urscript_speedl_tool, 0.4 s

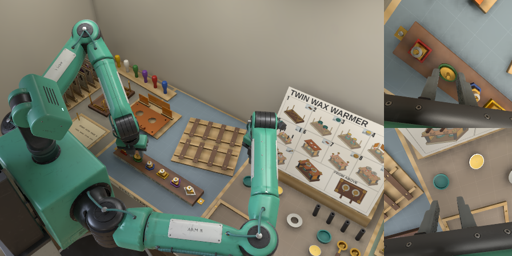R 216 1021 780, 0 100 0, 71 0 -71, 32. L -233 1112 902, 3 98 20, 99 0 -13, 30. Base. Camera 1166, -1 73 68, 100 1 0

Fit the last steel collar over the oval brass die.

speedl(in_tool([0.000, 0.000, 0.000, 0.00, 0.00, 0.00]), a=5) # right
rq_move(181) # right
speedl(in_tool([0.055, -0.015, -0.055, -0.04, -0.04, 0.13]), a=5) # left
rq_move(185) # left
set_base([0.000, 0.000, 0.000])
